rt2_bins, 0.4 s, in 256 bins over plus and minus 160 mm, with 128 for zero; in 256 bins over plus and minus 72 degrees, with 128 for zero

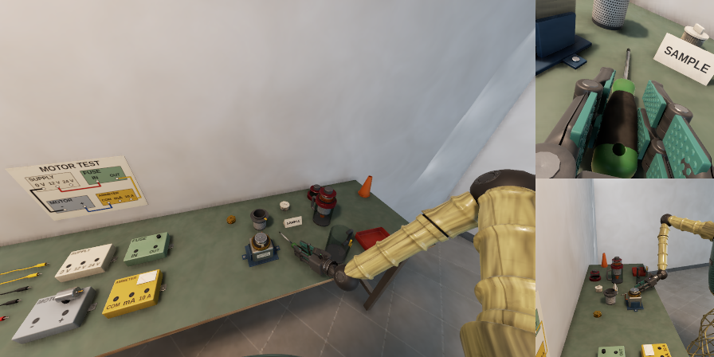R 639 -191 881, 78 51 -36, 55 -84 0, 31. Base. Camera 139 -6 1618, 83 -5 -56, -6 -100 0

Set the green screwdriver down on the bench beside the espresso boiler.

0 128 128 127 128 128 128 143 128 128 128
